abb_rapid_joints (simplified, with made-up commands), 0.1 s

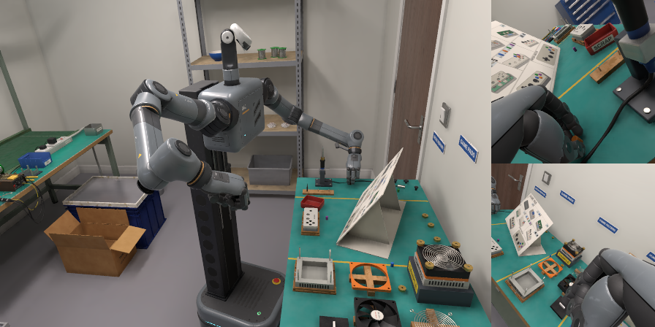R joints 36 128 -77 75 -3 79 89, 360 -598 430, -3 20 -98, 82 56 9, 0, tips 24 44 81, 24 47 124, 6 44 75, -13 40 67. L joints 10 50 -19 58 -78 72 73, 471 361 20, 2 -8 -100, -21 97 -9, 6, tips 17 -35 124, 24 -57 125, 6 -57 125, -13 -40 67. Torso joints 763. Base. Camera 748 -1235 910, -43 79 -44, 89 44 -8
T_ROB_R: MoveAbsJ [36.2,128.3,-77.2,75.3,-2.5,79.5,89.5], v10, fine, tool0;
T_ROB_R: g_MoveTo 0.0;
T_ROB_R: Set_thumb [23.5,43.7,80.7];
T_ROB_R: Set_index [23.5,47.4,123.9];
T_ROB_R: Set_middle [5.6,44.0,75.1];
T_ROB_R: Set_ring [-13.1,40.4,67.0];
T_ROB_L: MoveAbsJ [9.8,49.8,-18.8,57.8,-77.8,71.9,73.3], v10, fine, tool0;
T_ROB_L: g_MoveTo 6.2;
T_ROB_L: Set_thumb [16.6,-34.6,123.8];
T_ROB_L: Set_index [24.4,-57.5,124.7];
T_ROB_L: Set_middle [5.6,-57.1,124.8];
T_ROB_L: Set_ring [-13.1,-40.2,66.7];
Set_torso [763.2];
Set_base [0.0,0.0,0.0];

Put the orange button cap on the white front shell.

T_ROB_R: MoveAbsJ [36.2,128.4,-77.2,75.4,-2.5,79.4,89.5], v10, fine, tool0;
T_ROB_R: Set_thumb [24.4,43.6,80.4];
T_ROB_R: Set_index [23.9,46.8,124.3];
T_ROB_R: Set_middle [5.6,43.5,75.7];
T_ROB_R: Set_ring [-12.8,40.2,67.5];
T_ROB_L: MoveAbsJ [9.8,49.8,-18.8,57.8,-77.7,71.9,73.3], v10, fine, tool0;
T_ROB_L: g_MoveTo 0.0;
T_ROB_L: Set_thumb [16.6,-38.1,123.9];
T_ROB_L: Set_index [23.9,-52.5,124.8];
T_ROB_L: Set_middle [5.6,-52.1,124.8];
T_ROB_L: Set_ring [-13.2,-40.5,66.1];
